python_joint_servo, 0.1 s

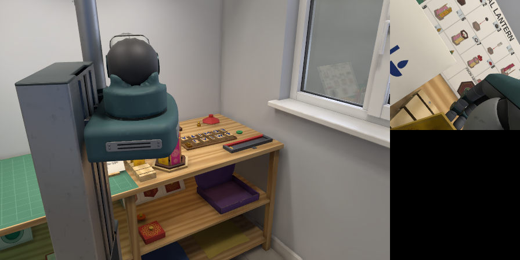R joints -97 84 59 -2 -22, -32 698 151, 21 10 -97, -41 91 0, 18, tips 16 30 124, 21 63 125, 4 64 125. Torso joints 936. Base. Camera 122 -686 729, 10 93 -37, 99 -11 -1
arm.servo_j([-1.699, 1.467, 1.024, -0.031, -0.377])
arm.gripper.move(0.018)
arm.move_thumb(0.016, 0.030, 0.124)
arm.move_index(0.021, 0.063, 0.125)
arm.move_middle(0.004, 0.064, 0.125)
torso.move(0.936)
base.move(0.000, 0.000, 0.000)

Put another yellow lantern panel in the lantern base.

arm.servo_j([-1.700, 1.479, 1.015, -0.037, -0.376])
arm.move_middle(0.004, 0.063, 0.125)
